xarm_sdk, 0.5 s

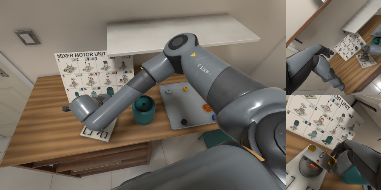R 489 44 1029, 0 -1 -100, 86 -51 0, 34, tips 17 21 123, 26 72 125, 6 72 124, -13 40 66. L 390 328 1487, 0 1 -100, -94 35 0, 96, tips 17 13 122, 29 -106 123, 6 -107 125, -18 -107 121. Base. Head -20 54. Camera 119 -25 1589, 56 -20 -80, -34 -94 0
right.set_servo_cartesian([489.2, 43.7, 1029.1, 179.8, 0.3, 59.5])
right.set_gripper_position(304)
right.move_thumb(16.7, 21.1, 123.4)
right.move_index(25.8, 72.2, 124.9)
right.move_middle(5.6, 71.7, 124.2)
right.move_ring(-13.1, 40.2, 66.2)
left.set_servo_cartesian([389.8, 327.6, 1486.5, 180.0, 0.4, -110.2])
left.set_gripper_position(850)
left.move_thumb(16.9, 12.7, 121.9)
left.move_index(29.1, -106.0, 123.5)
left.move_middle(5.6, -106.9, 124.6)
left.move_ring(-18.0, -107.0, 121.0)
base.move(0.0, 0.0, 0.0)
head.move(-19.7, 53.6)

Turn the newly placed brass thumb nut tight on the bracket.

right.set_servo_cartesian([487.2, 43.9, 1027.2, 179.9, 0.1, 107.3])
right.set_gripper_position(207)
right.move_thumb(16.8, 23.6, 123.5)
right.move_index(24.5, 63.0, 124.9)
right.move_middle(5.6, 64.6, 124.2)
right.move_ring(-13.2, 40.3, 66.0)
left.set_servo_cartesian([390.4, 328.1, 1486.4, 179.9, 0.4, -110.2])
